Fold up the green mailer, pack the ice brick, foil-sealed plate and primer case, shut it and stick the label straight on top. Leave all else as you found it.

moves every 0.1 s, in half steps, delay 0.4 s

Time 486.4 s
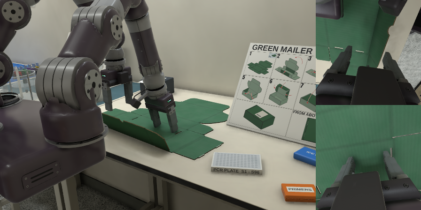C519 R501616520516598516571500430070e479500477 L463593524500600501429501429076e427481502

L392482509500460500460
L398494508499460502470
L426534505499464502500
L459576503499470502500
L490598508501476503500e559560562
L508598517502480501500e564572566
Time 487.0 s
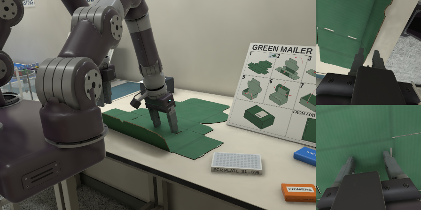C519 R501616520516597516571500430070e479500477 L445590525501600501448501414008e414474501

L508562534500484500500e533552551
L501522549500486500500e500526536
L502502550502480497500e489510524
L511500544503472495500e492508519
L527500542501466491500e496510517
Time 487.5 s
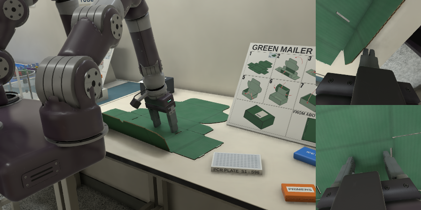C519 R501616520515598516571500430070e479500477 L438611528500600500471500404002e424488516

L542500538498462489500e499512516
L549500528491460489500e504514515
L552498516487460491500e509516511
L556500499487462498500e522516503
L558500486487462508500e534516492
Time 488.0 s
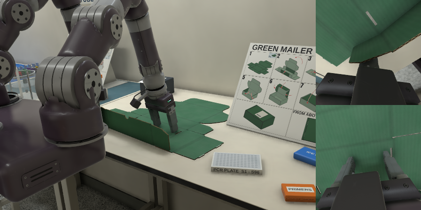C519 R501616520516597516571500430070e479500477 L441612540505600501496501400002e422491521

L554498471489462512500e538514483
L547500459493462514500e537512474
L537500457497462515500e535508470
L526500455501462516500e529504469
L512500447504460515500e525496464
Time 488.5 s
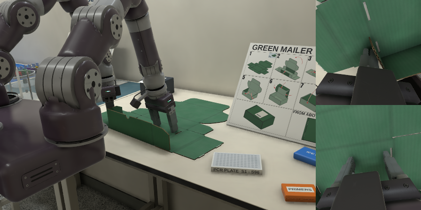C519 R501616520516598516571500430070e479500477 L456612541507599492533490406003e429495521

L501498450505462511500e516492465
L500486490503476502500e496486488
L499472533500490493500e476484510
L485456548502496489500e458468512
L468442543507498493500e448454501
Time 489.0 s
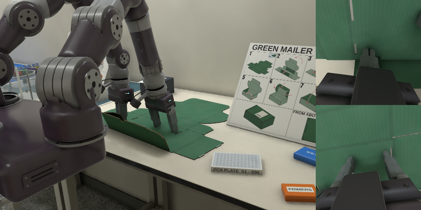C519 R501616520515598516571500430070e479500477 L463611528496600493565497424003e437494512

L449426533508500498500e440444485
L441422523508500503500e435442475
L460450512505500503500e459464482
L487484505e487488494
L499500502e500500500
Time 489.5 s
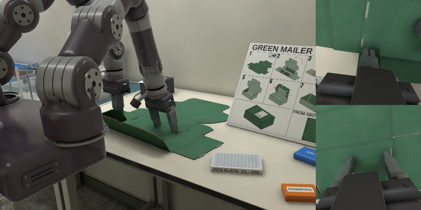C519 R501616520515598516571500430070e479500477 L458600535502600497571497430003e425484512

Le501502498
hold
hold
L528502534507502493540
L557504566515502486540
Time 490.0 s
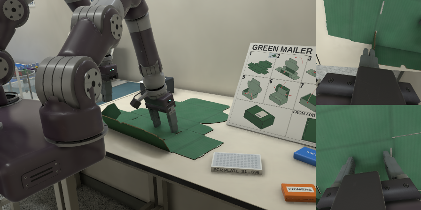C519 R501616520515598516571500430070e479500477 L451591537501600500571500430003e420480509

L566508577516500484540
L565512576516500484540
L560522572513500487540
L557534566510500490521
L556544560506500492500
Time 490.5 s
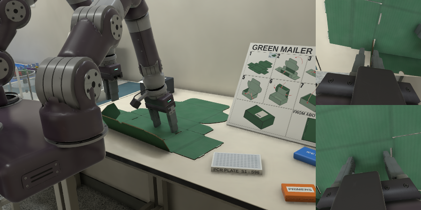C519 R501616520516598516571500430070e479500477 L458592546507600507570500429043e422483513

L552552555
L540564544
L527570531
L514554515
L505532503
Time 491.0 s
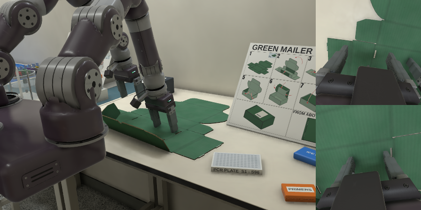C519 R501616520515598516571500430070e479500477 L474600565516598514570499429094e431498523

L500520500
L502516501
L500516500
L500516500
hold
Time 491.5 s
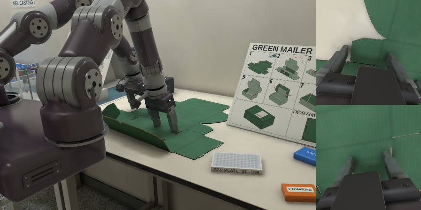C519 R501616520515598516571500430070e479500477 L479614570516598515570499429094e436509527

L500516500
hold
hold
L502518501502498504495
L503520499
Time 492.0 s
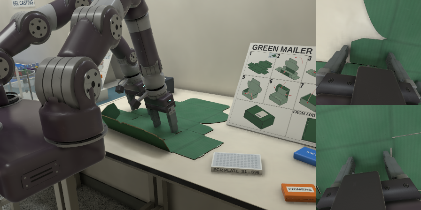C519 R501616520516597516571500430070e479500477 L479614570518597514570497429093e435509528

hold
L501522503503500502495
hold
L501522503502500504495
hold
hold
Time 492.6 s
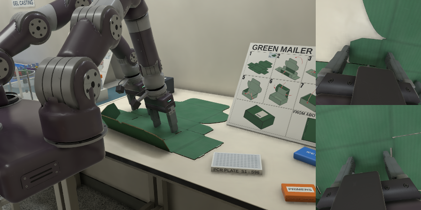C519 R501616520516597516571500430070e479500477 L480614570518597514570497429089e436509528

hold
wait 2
L501518503509500508500
L501512503516500516500
L502508501523500523505
L503506499526502525500
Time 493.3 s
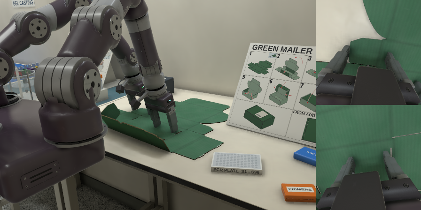C519 R501616520516597516571500430070e479500477 L480614570518597514570497429088e436510528

L504504501527502528505
L506502499526504530505
L507502497527504528505
L503498499528502526505
L502500501521500522500
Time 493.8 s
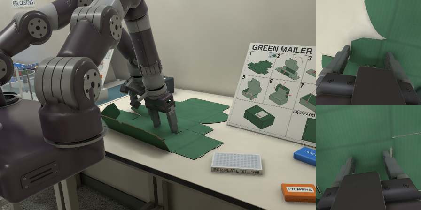C519 R501616520516597516571500430070e479500477 L480611569499594533570524432086e442509521

L498500503513500513510
L489498512497500498500
L487498513481500482495
L485502514475500476495
L489508512474500475497
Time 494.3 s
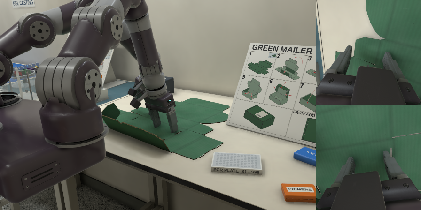C519 R501616520516597516571500430070e479500477 L481608569482585550562549438085e448513514

L493514507474500475500
L494516505474498475500
L497518505474498475500
L499518502475500476500
L501512498482500480500
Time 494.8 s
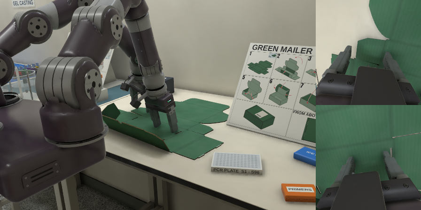C519 R501616520515598516571500430070e479500477 L478609571502595530569520430077e439507522

L506506495487500487500
L510500492493500493500
L511496491
L510486490
L511474488
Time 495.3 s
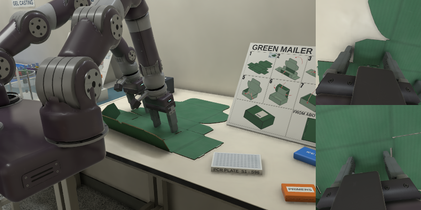C519 R501616520515598516571500430070e479500477 L478613571520597511571493429077e433509529

L516468484
L521466480
L524470475
L529474471
L530482470
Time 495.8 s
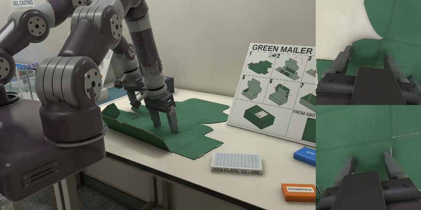C519 R501616520516598516571500430070e479500477 L480608570521597511571493430080e433505527

L529486471
L529492471
L529496471
L530500470495500494500
L531502468491500492500
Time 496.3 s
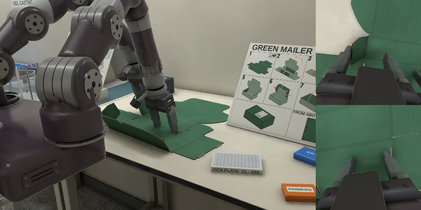C519 R501616520516598516571500430070e479500477 L487601563521597511571493430077e435501522

L530506470490500490500
L529512471488500489500
L525520474489500488500
L521524480491500489500
L515526486491500492500
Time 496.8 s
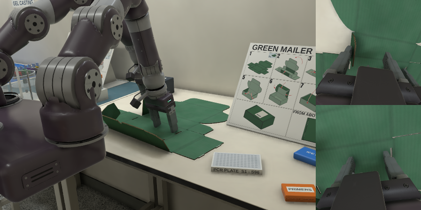C519 R501616520515598516571500430070e479500477 L495601555526596506570485430077e438502519

L510526490493500493500
L506528492
L502520497500500500500
L499488502505500506500
L493460510513502513500
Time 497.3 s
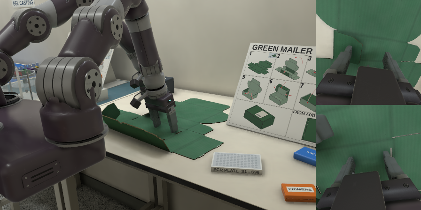C519 R501616520515598516571500430070e479500477 L500607550534594498568474432077e440507520

L484448520518500517500
L468454526518500520500
L440468524511500522500
L409486520503500524500
L396488521497500522500
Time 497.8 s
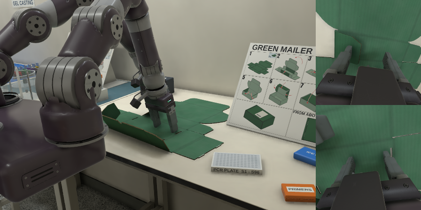C519 R501616520515598516571500430070e479500477 L498602552527596505570484430077e440503518

L399484528494500520500
L401480532490500518500
L403480533488500514500
L406498531490500510500
L409520527493500507500
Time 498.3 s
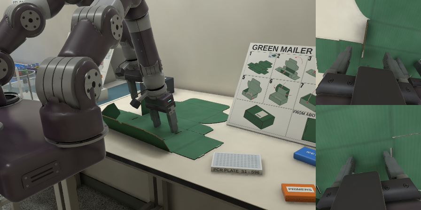C519 R501616520516598516571500430070e479500477 L475597558508599507571499429077e432495519

L415542522495500504500
L425554517
L456538508
hold
L498500499
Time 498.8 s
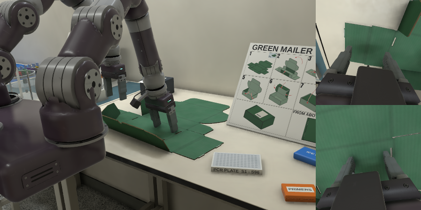C519 R501616520516598516571500430070e479500477 L450599565501600499571499429077e421493526

hold
L500504500500500500517
L501530503
L501554503
L499550502
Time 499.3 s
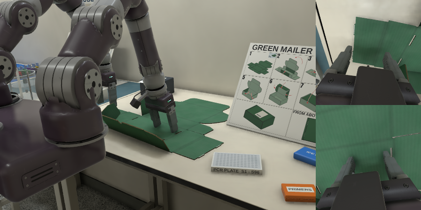C519 R501616520516598516571500430070e479500477 L444604566501600499571499429077e419495529

L500532500
L501522498
L501518498
L500514500
L500516500
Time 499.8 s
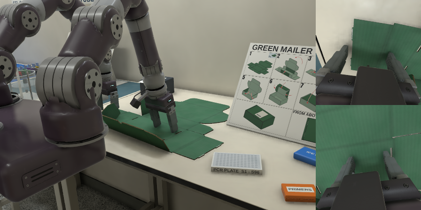C519 R501616520515598516571500430070e479500477 L444614567501600499571499429094e421501533

hold
hold
L503516499501500503495
L504518498
hold
L500518500501500503495
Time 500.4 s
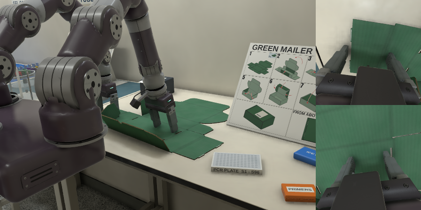C519 R501616520516597516571500430070e479500477 L444615567502600499570498429093e421502533

hold
L499518502502500504495
hold
L499518502501500503495
hold
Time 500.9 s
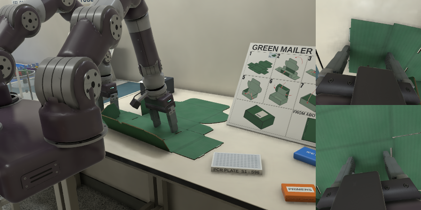C519 R501616520516597516571500430070e479500477 L445615566502600499570498429087e422502533

hold
hold
L499518502502500504505
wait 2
L499516502504500508500
L499512502511500512500
L499506502520500521500
L500502500525502527500
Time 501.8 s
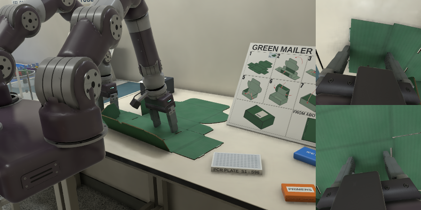C519 R501616520516597516571500430070e479500477 L445615566502600499571498429086e422502533

L501500498526502530500
L503498499526504530505
Re504512505 L504496498527504528505e544508472
L500494500529502529506
L500496500524502526500
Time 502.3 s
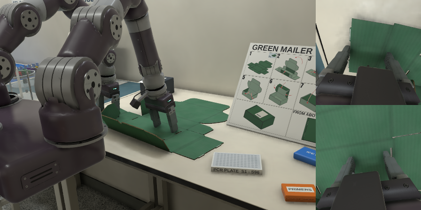C519 R501616520516597516571500430070e479500477 L445612566488598513570518431085e428501527

L499498502516502518500
L493496507504500505500
L485490514486500488500
L484494516476500479500
L490502510474500475500
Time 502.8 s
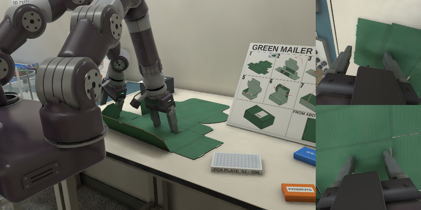C519 R501616520516597516571500430070e479500477 L447609564467588534562547438077e436502520

L493514507474500475500
L494518508475500476500
L497520505475500476500
L499522502474500475500
L503518499477500477500
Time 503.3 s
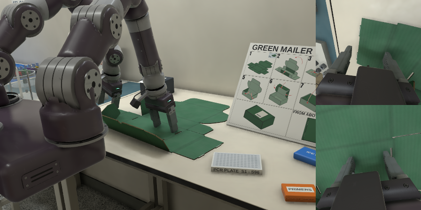C519 R501616520516598516571500430070e479500477 L444609567481596519568526431077e427498527

L506510495484500484500
L508502491492500490500
L510498490499500497500
L510488490
L511474491
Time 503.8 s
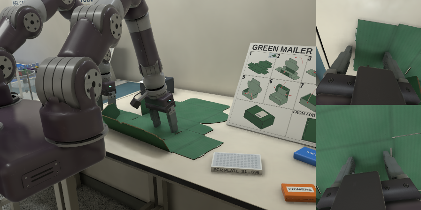C519 R501616520515598516571500430070e479500477 L443614568503600497570496429077e420502535

L512464489
L515462486
L517468482503500499500
L520478482510500500500
L521482480517500497500
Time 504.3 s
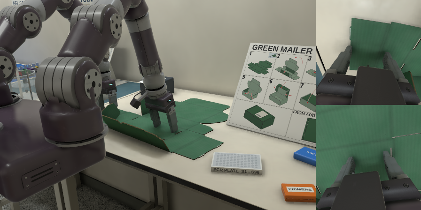C519 R501616520516598516571500430070e479500477 L445610566505600496570493429077e420498532

L520482482518500495500
L513486487513500495500
hold
hold
hold
